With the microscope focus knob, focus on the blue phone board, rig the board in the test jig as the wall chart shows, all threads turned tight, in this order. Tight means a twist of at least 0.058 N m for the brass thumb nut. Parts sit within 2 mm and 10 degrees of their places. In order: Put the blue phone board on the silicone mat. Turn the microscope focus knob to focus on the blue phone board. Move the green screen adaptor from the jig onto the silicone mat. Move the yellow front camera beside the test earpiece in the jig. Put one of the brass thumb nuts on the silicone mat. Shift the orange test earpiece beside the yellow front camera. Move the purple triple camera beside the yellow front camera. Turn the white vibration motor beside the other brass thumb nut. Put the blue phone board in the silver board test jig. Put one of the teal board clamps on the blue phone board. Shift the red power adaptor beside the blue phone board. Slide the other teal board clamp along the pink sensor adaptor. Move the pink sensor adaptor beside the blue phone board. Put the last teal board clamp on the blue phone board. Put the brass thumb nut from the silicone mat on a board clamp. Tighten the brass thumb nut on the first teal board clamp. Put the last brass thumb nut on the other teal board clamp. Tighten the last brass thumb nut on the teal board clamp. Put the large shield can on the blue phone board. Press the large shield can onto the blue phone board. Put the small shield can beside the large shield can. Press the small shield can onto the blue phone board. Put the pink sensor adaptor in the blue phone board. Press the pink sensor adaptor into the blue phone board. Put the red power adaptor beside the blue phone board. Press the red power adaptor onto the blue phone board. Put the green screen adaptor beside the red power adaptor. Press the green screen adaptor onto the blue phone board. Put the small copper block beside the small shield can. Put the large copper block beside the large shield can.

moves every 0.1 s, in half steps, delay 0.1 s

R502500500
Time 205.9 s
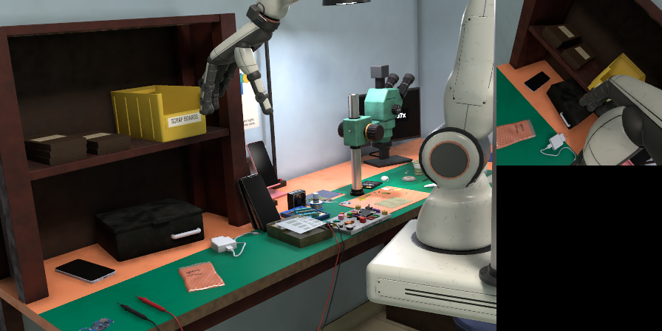C513 R488546590501600500415501552136t521485675i530648677m506649678r482650673l460647646e609482526

Ri499500500m500498500
Ri497500500m500473498r500485502l500497502
R500498500i494500500m501437479r501441491l502469509
Ri493500499m502425446r502418458l509424494
Rm503449441r503434425l510416453
Rm502481460r502473443l505453435
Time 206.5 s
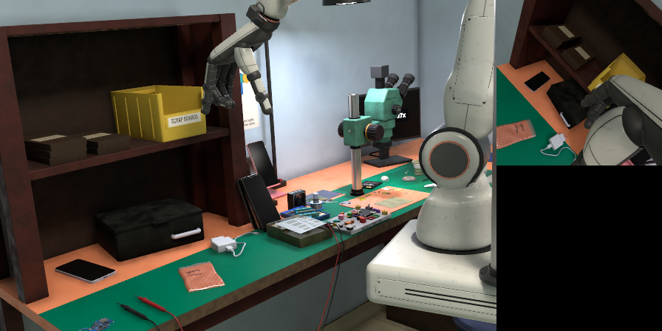C513 R488546590501600500415501552108t521484675i524647677m507581651r483584658l464604654e609482526

Rm501496486r501495474l502489452
Rm500499491l500500485
Ri500501500r501500493l501500494
R490506492t500506501i500496500
R471514475500502500500t500511501i500490500r500501496
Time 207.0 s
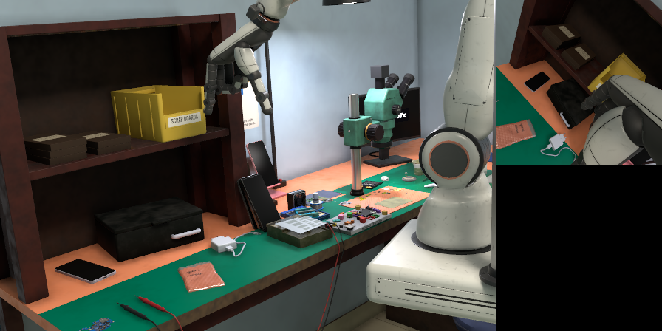C513 R488546590501600500415501552097t521484675i522643678m509562607r486556598l470554588e609482526

R450524458500504500500t500513501i500488500
R436528447500504502500t500513500i500489500
R426534438500504502500t500512500i500488500
R419540431500506502500t500512500i500489500
R410542425502506502500t500512500i500489500
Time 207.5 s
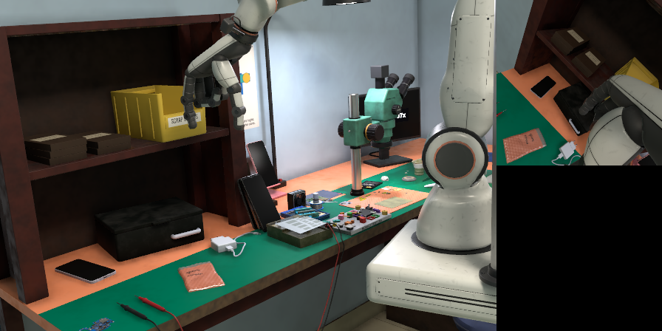C513 R474553578501600500416501555068t522504677i522625678m509562606r486557594l470555585e602480532

R403544419502506502500t500511500i500488493
R400546416499506504500t500509498i500488487
R398550416499506504500t500509493i501489480
R400548416499506504500t500510485i501494489
R400546416499506504500t500507486i501497493
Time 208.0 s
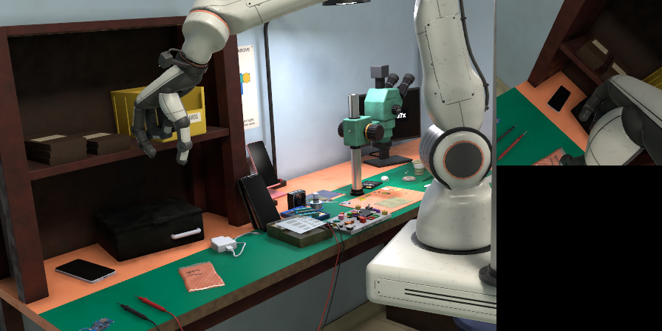C513 R447566556501600501420500560040t522522674i522604663m509562606r486557594l470555585e578481535

R405544419499506504500i501498498
R410542425499504504500t501505492
R417538432499504504500
R427534441499504504500t501502498
R438528449499504504500t500502502i500495498m500500498r500500498l500500498
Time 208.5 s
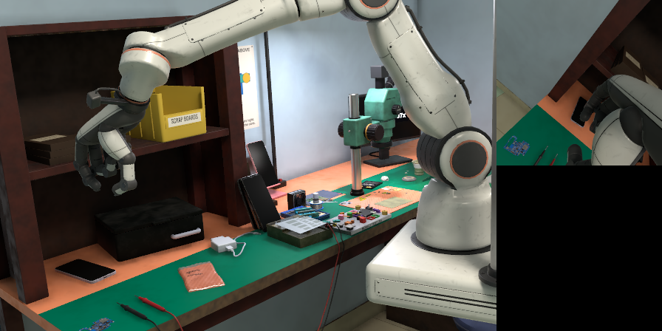C513 R421578534500600501423499564027t523533656i524600657m509562606r486557594l470555585e551492529

R446522455499504504500t501500499i500500499m500500499r500500499l500501500
R467512472t500502499i500498499m500500499r500500499l500500499
R490504490t500500498i499502501m500500501r500500501l500500501
Ri500501501
hold
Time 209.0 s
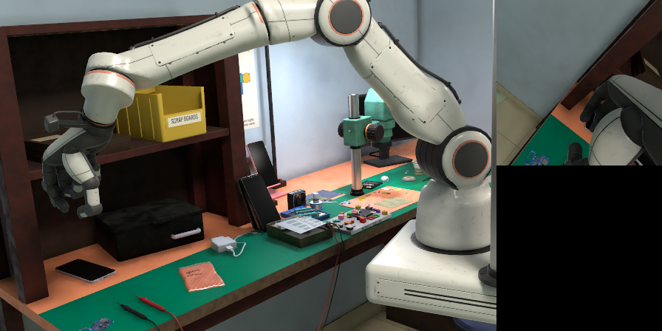C513 R409584524499600502425498566024t523534655i524598656m509562605r486557593l470555584e539500524

hold
hold
hold
R503494503
hold
hold
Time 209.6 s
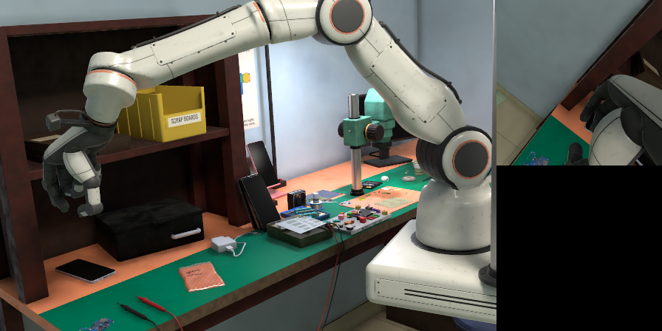C513 R409584525498600501425498566025t523534654i524599656m509562605r486557594l469555585e539500524

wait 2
R504504501e500508500
R504514501e500518500
R504526501e500530500
R502536500e498538500
R502546500e498542500
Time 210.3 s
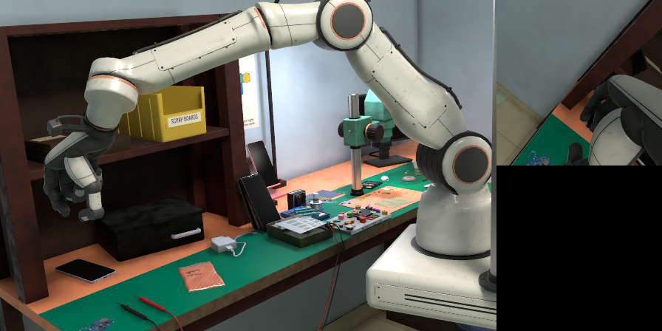C513 R409587525498600501425498566025t523534654i524599656m509562605r486557594l469555585e539503524

R502548500e498542500
R504542501e498540500
R504538501e500540500
R502538500e500542500
R502538500e498542500
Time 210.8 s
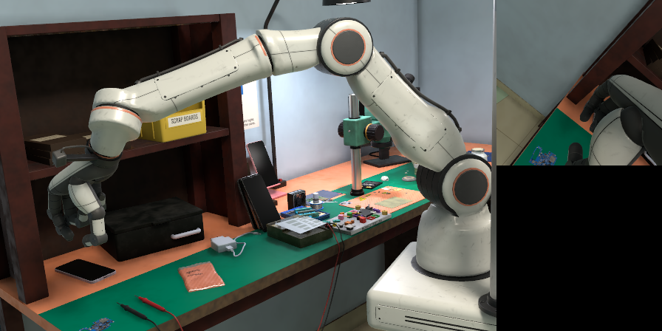C513 R409600525498600501425498566025t523534654i524599656m509562605r486557594l469555585e539515524

R502536500e500540500
R504534501e500540500
R504534501e500542500
R502540500e498544500
R502540500e498542500
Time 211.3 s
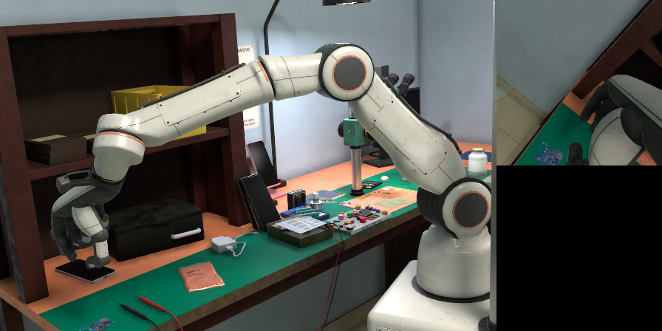C513 R409611525498600501425498566025t523534654i524599656m509562605r486557594l469555585e539526524

R502538500e498540500
R504534501e500540500
R502538500e500542500
R502538500e498542500
R502538500e498540500
